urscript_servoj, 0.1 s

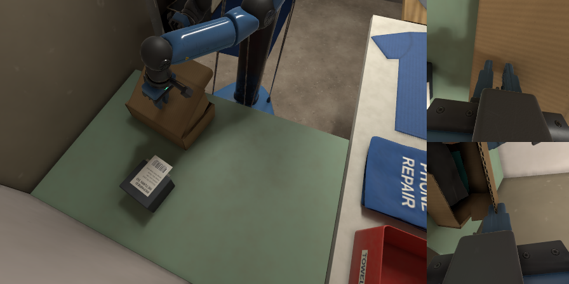R joints -33 -34 127 -59 -47 -24, 409 -167 198, 93 -14 -34, 33 -5 94, 2. L joints -27 37 62 14 -95 -70, 579 -99 149, -4 -25 -97, -99 15 0, 18. Torso joints 750. Base. Camera 897 267 702, -41 -23 -88, -44 90 -2
servoj([-0.5827, -0.5980, 2.2235, -1.0354, -0.8240, -0.4218]) # right
rq_move(250) # right
servoj([-0.4708, 0.6534, 1.0863, 0.2443, -1.6531, -1.2156]) # left
rq_move(206) # left
set_torso([0.750])
set_base([0.000, 0.000, 0.0000])

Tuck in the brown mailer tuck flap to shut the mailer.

servoj([-0.6156, -0.6051, 2.1359, -1.2773, -0.7818, -0.1774]) # right
rq_move(254) # right
servoj([-0.4714, 0.6536, 1.0856, 0.2440, -1.6523, -1.2155]) # left
